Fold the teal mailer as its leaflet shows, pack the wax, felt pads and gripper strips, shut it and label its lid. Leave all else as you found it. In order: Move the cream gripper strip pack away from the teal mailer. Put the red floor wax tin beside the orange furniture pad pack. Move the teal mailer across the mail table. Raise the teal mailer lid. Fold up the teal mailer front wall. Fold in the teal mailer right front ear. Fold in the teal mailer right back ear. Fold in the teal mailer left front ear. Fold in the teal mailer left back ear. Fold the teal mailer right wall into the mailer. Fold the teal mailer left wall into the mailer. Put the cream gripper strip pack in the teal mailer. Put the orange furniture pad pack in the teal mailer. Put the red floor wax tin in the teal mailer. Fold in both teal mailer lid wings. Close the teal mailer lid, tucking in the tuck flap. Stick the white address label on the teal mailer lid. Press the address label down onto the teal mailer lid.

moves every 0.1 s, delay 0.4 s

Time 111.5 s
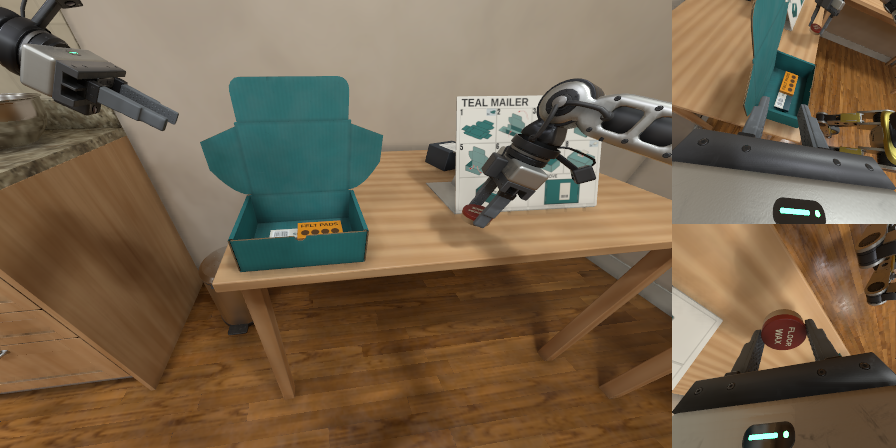C536 R573567347475597507473500404057e620526278 L436521344580558519525497403040e395526272 E493536

R437491493500493501500e468488525
R437492494500493501500e464486524
R437494496500493500500
R437496497500494500500
R436498497500494501500
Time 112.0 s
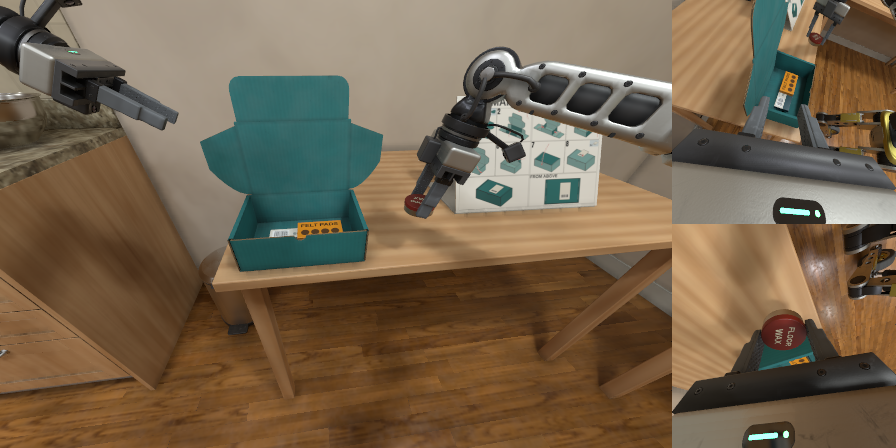C536 R536558341475597502491500400057e603518293 L436521344580558519525497403040e395526272 E493536

R436499498500494501500
R436500499500494500500
R437500500500495500500
R440501500501495501500e443498505
R446502501501495501500e447499500
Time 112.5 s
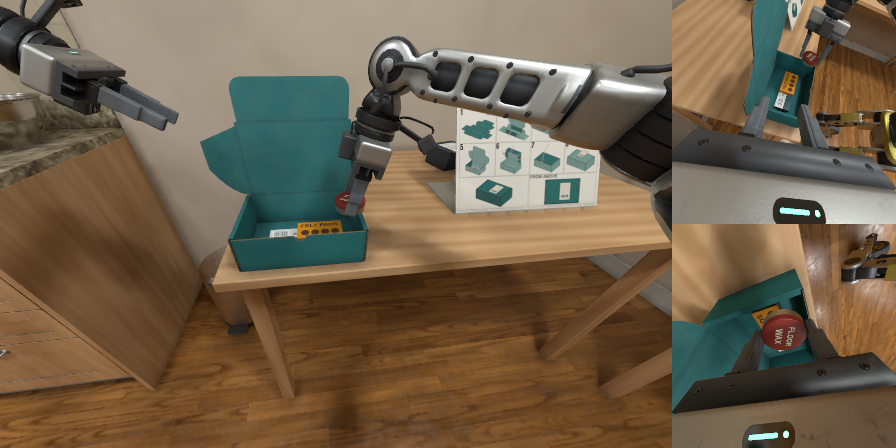C536 R502557339474597499503500400057e578514305 L436521344580558519525497403040e395526272 E493536

R464501501
R484500501
R497500502
L500500500
R500500500500499500500
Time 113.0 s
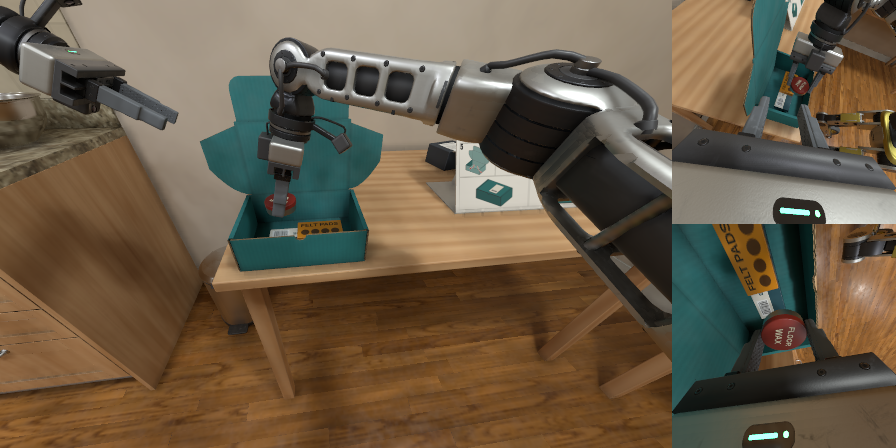C536 R473557339475597497512500401057e550513307 L436521344580557519525497403040e395526272 E493536

hold
R500500500500500500500
R500502502
R499514509
R498528516
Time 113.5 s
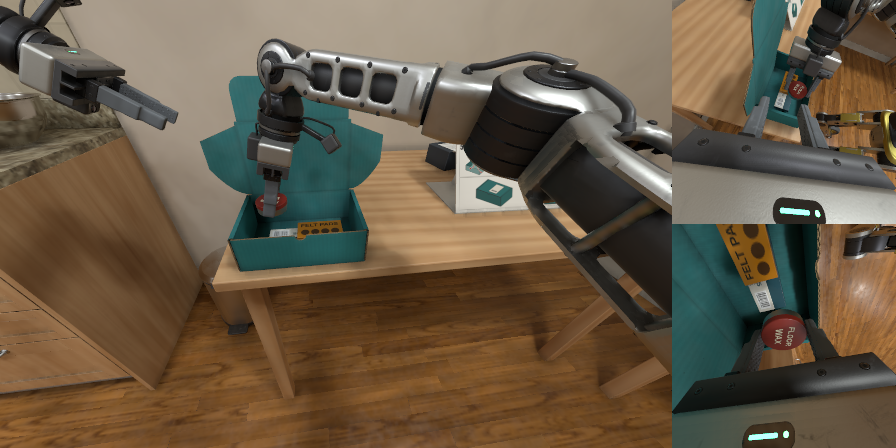C536 R472557339474597497513500401057e549514307 L436521344580558519525497403040e395526272 E493536

R499537514
R500538508
R500533504
R500526502
R500516500
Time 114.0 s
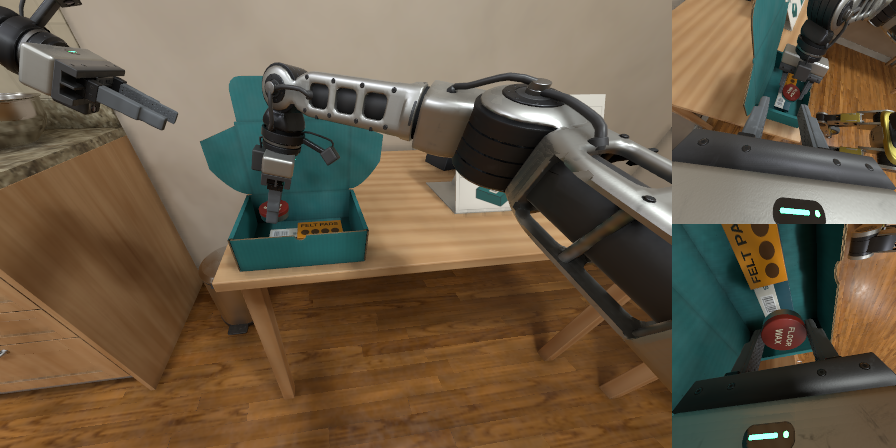C536 R471567344474597497512500401057e547519308 L436521344580558519525497403040e395526272 E493536

R500508500500500500515
hold
hold
R500500500
R500497500
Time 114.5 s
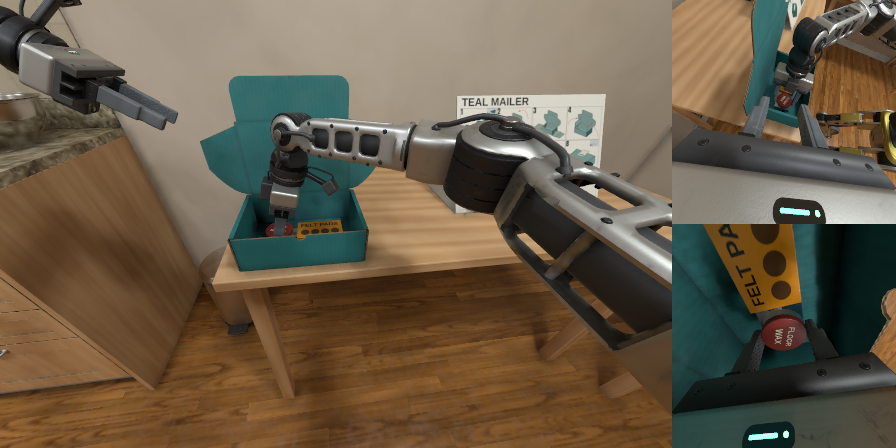C536 R471579345474597497512500401062e547526309 L436521344580558519525497403040e395526272 E493536

R500479499
R500458497
R501449488
R506451481500500501495
R524461488500501506500
R544472499499501511494
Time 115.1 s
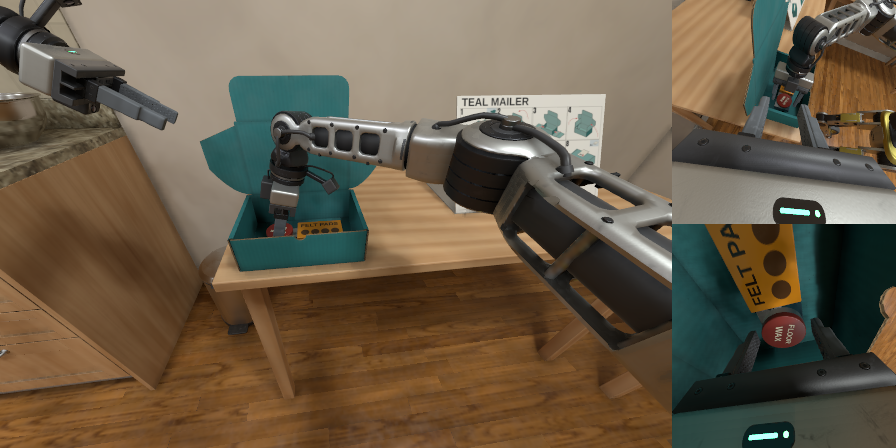C536 R471573345474597497512500401072e547521308 L436521344580558519525497403040e395526272 E493536

R554478506498500514500
R555479507498500514495e564506491
R555480508499501514500
R556480509499501514495
R555481511498500514500
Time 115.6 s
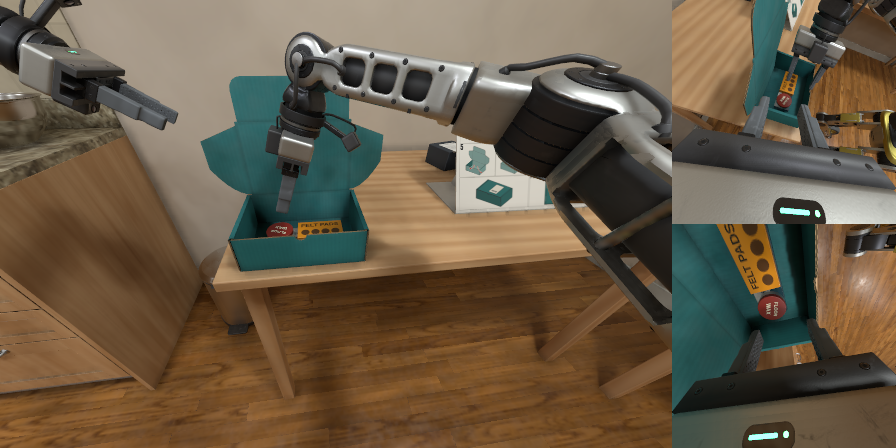C536 R484552340464593497511501401063e569515307 L436521344580557519525497403040e395526272 E493536

R554482513498500514494
R554481515499500515500
R554481517499501516493
R550481519498501517500
R544483519498501516500
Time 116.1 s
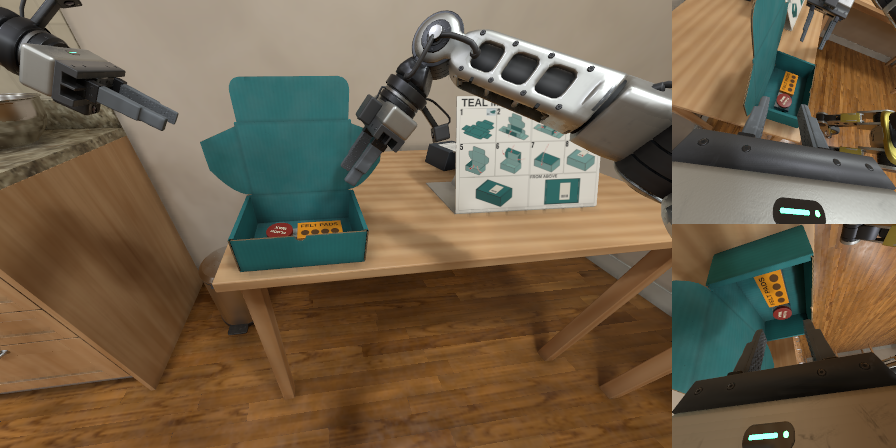C536 R513541346441580495510501401047e596522299 L436521344580557519525497403040e395526272 E493536

R529489513499500511500
R513494506500500505500
hold
R499500500500500500500
hold
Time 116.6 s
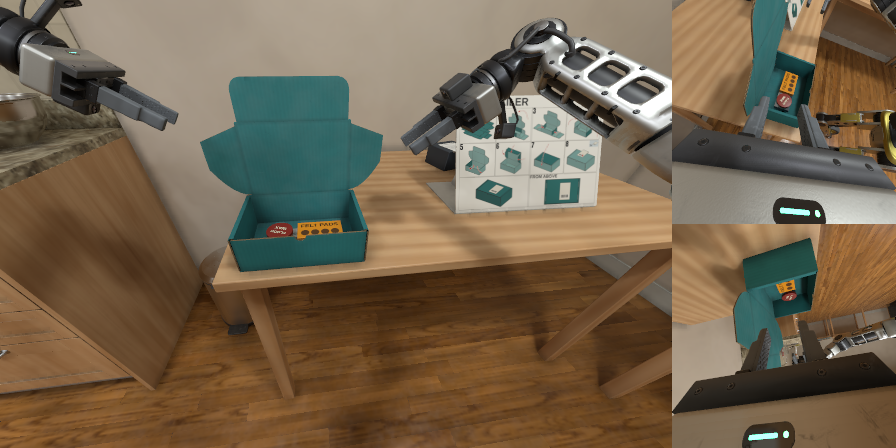C536 R540532355420559494508501400040e604527295 L436521344580558519525497403040e395526272 E493536

hold
R500500500
B509500503
B524500507
B537500510
B539500510
